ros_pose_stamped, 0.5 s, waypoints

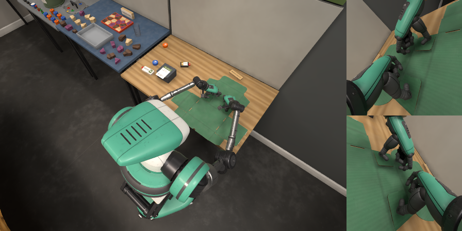R 680 -53 10, 11 9 -99, 70 70 14, 28, tips 17 17 107, 16 75 108, 6 44 75, -10 41 66, -22 39 60. L 681 53 9, 8 -7 -99, -71 70 -11, 27, tips 16 -17 107, 16 -75 107, 6 -44 74, -10 -40 66, -21 -39 59. Base. Camera -65 -254 1124, 34 34 -88, 65 -76 -4
right_pose: {position: {x: 0.6797, y: -0.0533, z: 0.0101}, orientation: {x: 0.380, y: 0.922, z: 0.064, w: 0.031}}
right_gripper: {position: 0.0278}
right_thumb: {thumb_x: 0.0168, thumb_y: 0.0167, thumb_z: 0.1070}
right_index: {index_x: 0.0162, index_y: 0.0751, index_z: 0.1078}
right_middle: {middle_x: 0.0059, middle_y: 0.0438, middle_z: 0.0747}
right_ring: {ring_x: -0.0097, ring_y: 0.0405, ring_z: 0.0656}
right_little: {little_x: -0.0216, little_y: 0.0389, little_z: 0.0599}
left_pose: {position: {x: 0.6813, y: 0.0532, z: 0.0091}, orientation: {x: -0.387, y: 0.920, z: -0.051, w: 0.024}}
left_gripper: {position: 0.0273}
left_thumb: {thumb_x: 0.0159, thumb_y: -0.0169, thumb_z: 0.1069}
left_index: {index_x: 0.0164, index_y: -0.0747, index_z: 0.1071}
left_middle: {middle_x: 0.0061, middle_y: -0.0436, middle_z: 0.0739}
left_ring: {ring_x: -0.0101, ring_y: -0.0398, ring_z: 0.0658}
left_little: {little_x: -0.0210, little_y: -0.0390, little_z: 0.0591}
base: {forward: 0.0000, left: 0.0000, turn_left: 0.000}

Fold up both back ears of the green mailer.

right_pose: {position: {x: 0.6808, y: -0.0594, z: 0.0157}, orientation: {x: 0.380, y: 0.922, z: 0.064, w: 0.031}}
right_gripper: {position: 0.0255}
right_thumb: {thumb_x: 0.0161, thumb_y: 0.0185, thumb_z: 0.1062}
right_index: {index_x: 0.0158, index_y: 0.0752, index_z: 0.1078}
right_middle: {middle_x: 0.0060, middle_y: 0.0438, middle_z: 0.0741}
right_ring: {ring_x: -0.0097, ring_y: 0.0405, ring_z: 0.0655}
right_little: {little_x: -0.0206, little_y: 0.0391, little_z: 0.0592}
left_pose: {position: {x: 0.6813, y: 0.0602, z: 0.0124}, orientation: {x: -0.387, y: 0.920, z: -0.051, w: 0.024}}
left_gripper: {position: 0.0252}
left_thumb: {thumb_x: 0.0167, thumb_y: -0.0191, thumb_z: 0.1064}
left_index: {index_x: 0.0163, index_y: -0.0748, index_z: 0.1072}
left_middle: {middle_x: 0.0061, middle_y: -0.0436, middle_z: 0.0738}
left_ring: {ring_x: -0.0101, ring_y: -0.0399, ring_z: 0.0655}
left_little: {little_x: -0.0207, little_y: -0.0390, little_z: 0.0592}
base: {forward: -0.0002, left: -0.0001, turn_left: 0.000}
